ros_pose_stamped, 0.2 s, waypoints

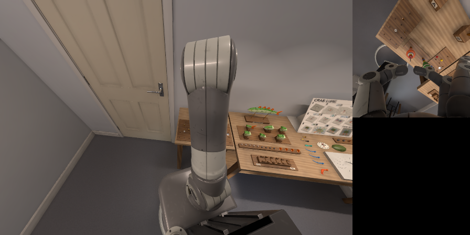R 464 -201 237, 0 0 -100, 28 -96 0, 12, tips 0 -20 156, 30 120 161, 0 15 158, -30 119 162. Camera 13 135 871, 61 -18 -77, -29 -96 0
pose: {position: {x: 0.4637, y: -0.2005, z: 0.2370}, orientation: {x: -0.990, y: -0.141, z: 0.000, w: 0.002}}
gripper: {position: 0.0115}
thumb: {thumb_x: 0.0000, thumb_y: -0.0198, thumb_z: 0.1565}
index: {index_x: 0.0303, index_y: 0.1199, index_z: 0.1613}
middle: {middle_x: 0.0000, middle_y: 0.0151, middle_z: 0.1579}
ring: {ring_x: -0.0303, ring_y: 0.1188, ring_z: 0.1621}

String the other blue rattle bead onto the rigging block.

pose: {position: {x: 0.4595, y: -0.2109, z: 0.2460}, orientation: {x: -0.997, y: -0.074, z: 0.005, w: 0.005}}
gripper: {position: 0.0158}
thumb: {thumb_x: 0.0000, thumb_y: -0.0206, thumb_z: 0.1579}
index: {index_x: 0.0303, index_y: 0.1244, index_z: 0.1574}
middle: {middle_x: 0.0000, middle_y: 0.0184, middle_z: 0.1605}
ring: {ring_x: -0.0303, ring_y: 0.1243, ring_z: 0.1577}
